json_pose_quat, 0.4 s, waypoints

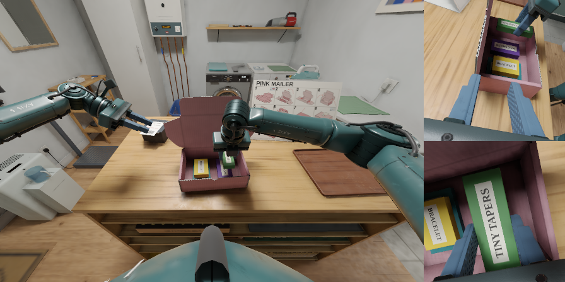R 478 -57 107, 26 1 -97, 6 -100 0, 39. L 524 227 209, 4 -85 -52, -100 -5 0, 34. Base. Head 0 40. Camera 114 1 484, 77 0 -64, 0 -100 0
{"right": {"position": [0.478, -0.057, 0.107], "rotation": [0.001, -0.991, -0.029, -0.132], "gripper": 0.039}, "left": {"position": [0.524, 0.227, 0.209], "rotation": [0.338, 0.634, -0.600, 0.353], "gripper": 0.034}, "base": [0.000, 0.000, 0.000], "head": [0.001, 0.698]}

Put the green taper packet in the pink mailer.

{"right": {"position": [0.484, -0.050, 0.045], "rotation": [0.002, -0.990, -0.034, -0.133], "gripper": 0.029}}
